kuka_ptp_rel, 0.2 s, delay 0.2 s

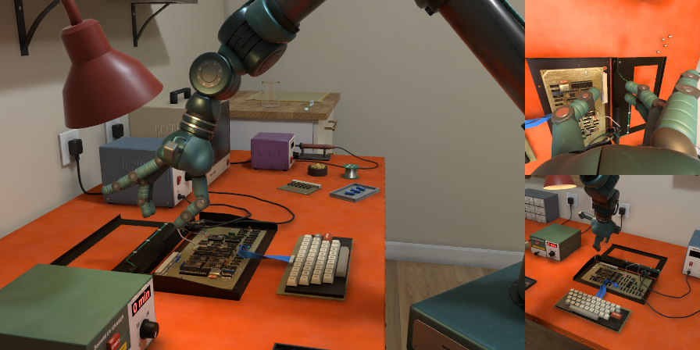R joints -34 35 101 -18 26 -4, 497 432 122, 8 38 -92, 66 68 34, 39, tips 0 -30 144, 35 99 132, 12 28 147, -12 28 147, -35 101 131. Camera -307 740 429, 81 -51 -27, -53 -85 0

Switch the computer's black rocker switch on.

END
